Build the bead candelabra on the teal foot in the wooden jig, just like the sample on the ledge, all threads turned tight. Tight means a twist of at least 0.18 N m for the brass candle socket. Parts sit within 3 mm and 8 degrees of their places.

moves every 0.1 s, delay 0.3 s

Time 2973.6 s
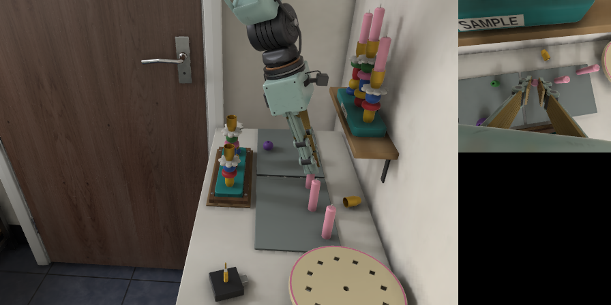C533 R550628436532594489467500406018e453464401

hold
hold
hold
hold
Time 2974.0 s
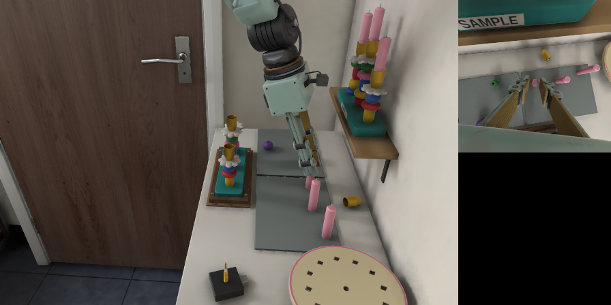C533 R550628436532594489467500406030e453464401

hold
hold
hold
hold
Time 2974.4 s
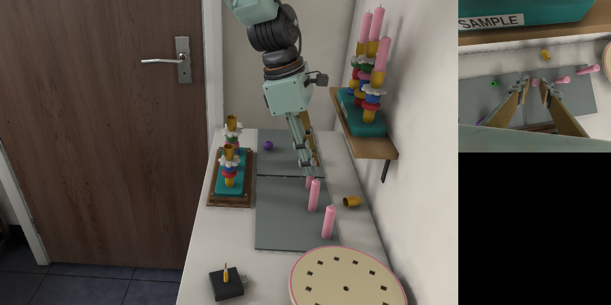C533 R550628436532594489467500406030e453464401

hold
hold
R500483499
R500467499500500500506
R499466500
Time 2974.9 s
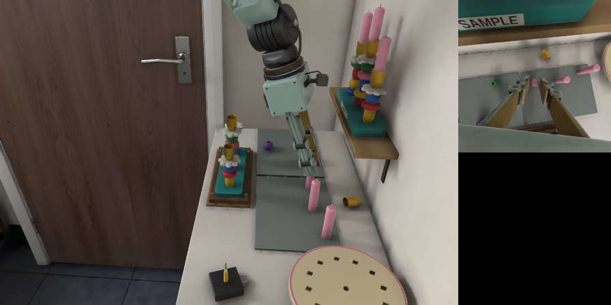C533 R550628436532594489467500406030e453464401

R500481501
R500494500
hold
R501499500
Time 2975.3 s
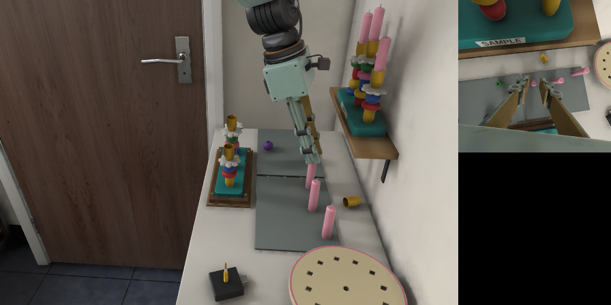C533 R549617436532594489467500406036e449457399

hold
hold
hold
R500516500
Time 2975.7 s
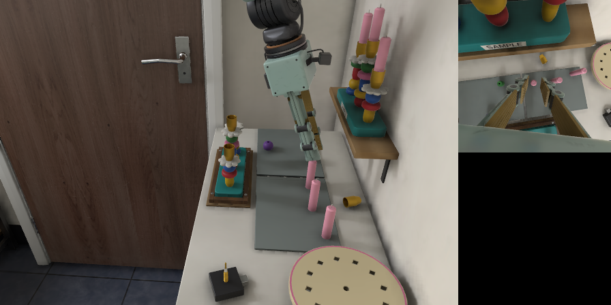C533 R549616436532594489467500406036e449456399

R500530501
R501533501
R500522500
R500510500
